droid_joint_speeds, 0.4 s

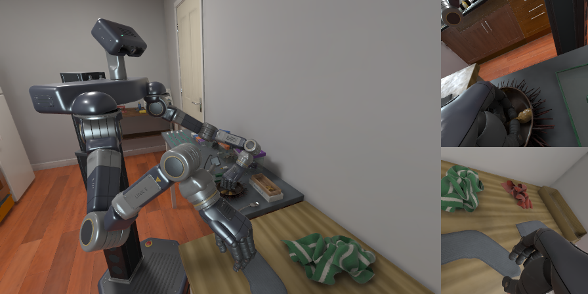R joints 58 52 -38 94 32 -96 10, 518 -432 170, -1 -1 -100, 96 -30 -1, 28, tips 15 26 124, 21 68 125, 4 69 125, -12 69 121, -28 71 110. L joints 15 60 -69 52 92 -99 -94, 462 59 5, -12 7 -99, 64 76 -3, 0, tips 17 -37 106, 19 -50 107, 7 -44 69, -10 -41 61, -22 -40 55. Torso joints 566. Base. Camera 531 -767 559, -12 92 -37, 99 13 1

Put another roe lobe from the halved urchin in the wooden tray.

[0.00, 0.00, 0.00, 0.00, 0.00, 0.00, 0.00, 0.71, 0.000, 0.000, 0.000, 0.000, 0.000, 0.000, 0.000, 0.000, 0.000, 0.000, 0.000, 0.000, 0.000, 0.000, 0.000, 0.05, 0.09, 0.01, 0.08, 0.09, 0.00, 0.15, 1.00, 0.000, 0.000, 0.000, 0.000, 0.000, 0.000, 0.000, 0.000, 0.000, 0.000, 0.000, 0.000, 0.000, 0.000, 0.000, 0.001, 0.000, 0.000, 0.000]
